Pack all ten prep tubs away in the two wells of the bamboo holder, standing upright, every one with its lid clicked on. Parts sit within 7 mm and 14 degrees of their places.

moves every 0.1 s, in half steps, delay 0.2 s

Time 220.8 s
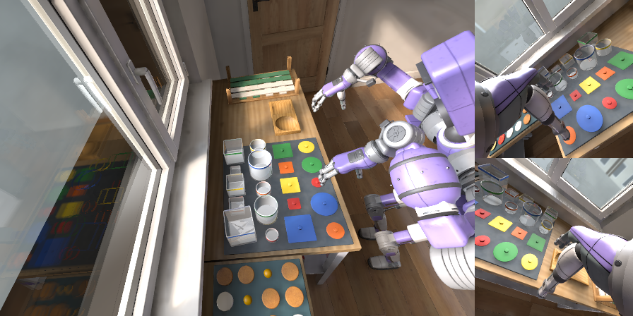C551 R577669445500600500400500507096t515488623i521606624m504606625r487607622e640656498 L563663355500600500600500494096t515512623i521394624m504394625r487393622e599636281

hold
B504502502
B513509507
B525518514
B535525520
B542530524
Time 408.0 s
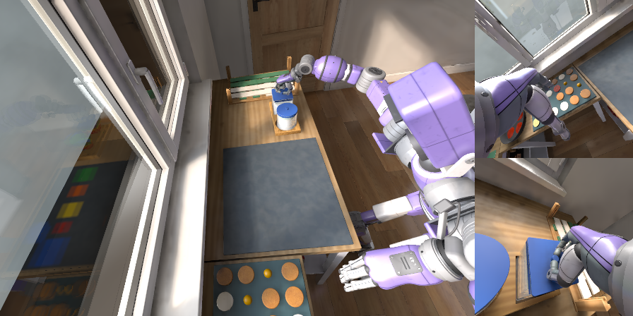C551 R537700520495600502415495552004t518534604i518561607m506545563r490543556e627664479 L555644280500600500600500505096t515512623i521394624m504394625r487393622e611642231

R500524500t501506499i502491498
R500512500i502491497
R498504500t501507498
R498496500
R498492500
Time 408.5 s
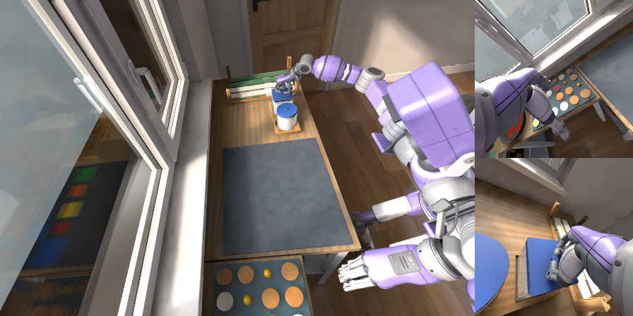C551 R536700521496600501415496552004t518534605i519560607m506545563r490543556e627664479 L555644280500600500600500505096t515512623i521394624m504394625r487393622e611642231

R498488498
R500482498t500509496i501491496
R500482500
R500486500
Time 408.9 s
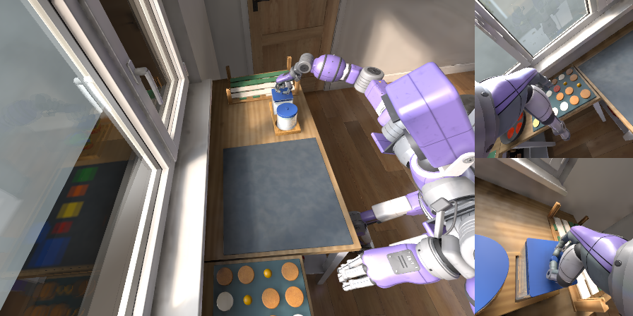C551 R536698520497600501415497552004t518534606i519559608m506545563r490543556e627663479 L555644281500600500600500505096t515512623i521394624m504394625r487393622e611642231

hold
hold
hold
hold
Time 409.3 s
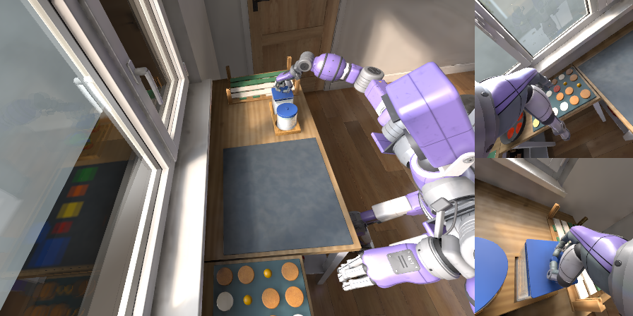C551 R536697521497600501415497552004t518534606i519559609m506545563r490543556e626663479 L555644281500600500600500505096t515512623i521394624m504394625r487393622e611642231

R500502500
R500506500
R500508500
R500506500
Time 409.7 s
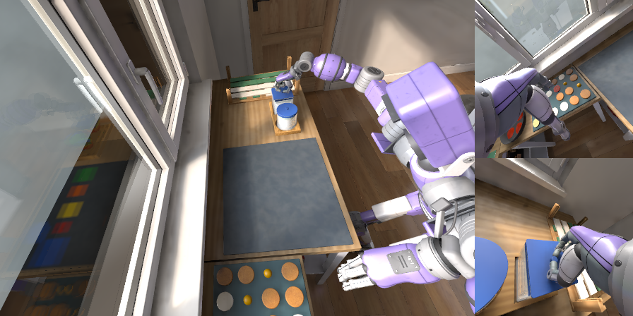C551 R536698521497600502415496552004t517534606i519559609m506545563r490543556e626663479 L555644281500600500600500505096t515512623i521394624m504394625r487393622e611642231

R500504498
R500504498
hold
hold
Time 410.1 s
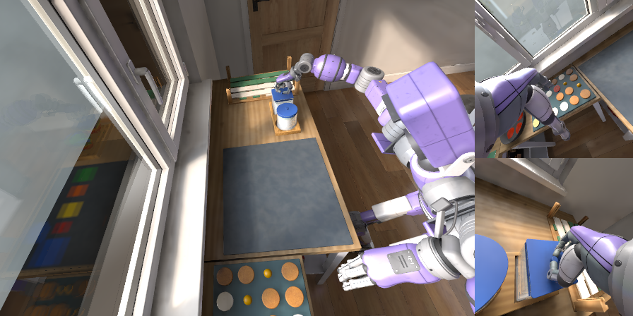C551 R537699521497600502415496552004t517534606i519559609m506545563r490543556e627663479 L555644281500600500600500505096t515512623i521394624m504394625r487393622e611642232

hold
R498500498t501505498i501495498
Rt500500501i500499500
R498498498t500499500i500501500
Rt500498500i500502500
R500492500t500498499i500503499
R500484500t500497500
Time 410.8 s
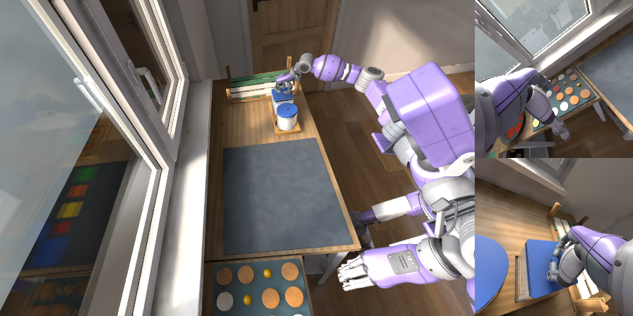C551 R536699520497600501415496552006t517532607i519561609m506545563r490543556e627663479 L555644281500600500600500505096t515512623i521394624m504394625r487393622e611642231

R502470498t500492500i499509500m500499504r500499504
R505456495t499488501i498513500m500498507r500498506
R507444487t498487503i497516502m500498507r500498507
R510436479t497485510i498513507m500500506r500499505
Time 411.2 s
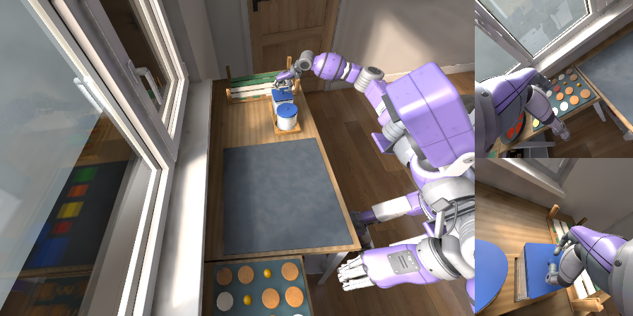C551 R537694520497600502415496552015t517526607i518567609m506545565r490542558e626663479 L555644281500600500600500505096t515512623i521394624m504394625r487393622e611642231

R515436474t498491507i499509507m500500505r500500504
R518440471t498495504i499505505
R517452475
R512466480t501499500
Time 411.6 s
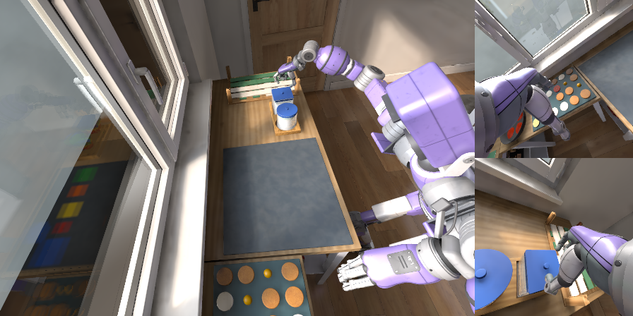C551 R540680515496600502415496552038t514510615i515584616m506543574r490541565e627662479 L555644281500600500600500505096t515512623i521394624m504394625r487393622e611642231

R507480487
R503490494
R500496498
hold
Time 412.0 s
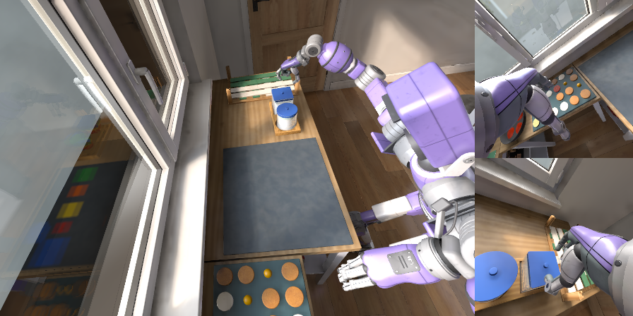C551 R541675512497600502415496552040t515509615i515585617m506543574r490541566e627661479 L555644281500600500600500505096t515512623i521394624m504394625r487393622e611642231

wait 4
R500502500
hold
hold
hold
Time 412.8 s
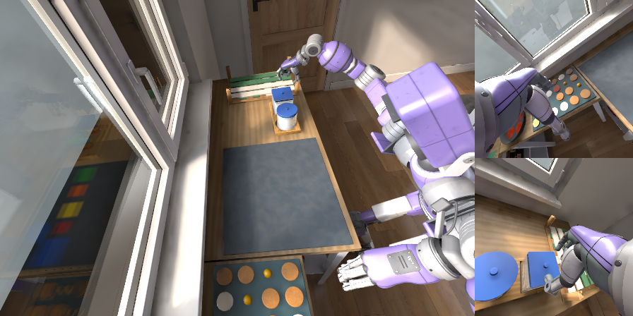C551 R541675512497600501415497552040t515509615i515585617m506543574r490541566e627661479 L555644281500600500600500505096t515512623i521394624m504394625r487393622e611642231

hold
hold
hold
hold
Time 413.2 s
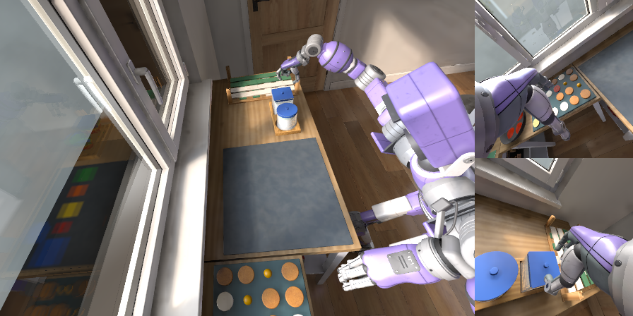C551 R541675512497600501415497552040t515509615i515585617m506543574r490541566e627661479 L555644281500600500600500505096t515512623i521394624m504394625r487393622e611642231

hold
hold
hold
hold
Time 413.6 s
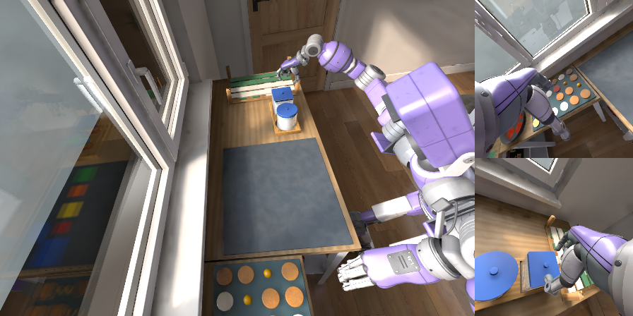C551 R541675512497600501415497552040t515509615i515585617m506543574r490541566e627661479 L555644281500600500600500505096t515512623i521394624m504394625r487393622e611642231

done
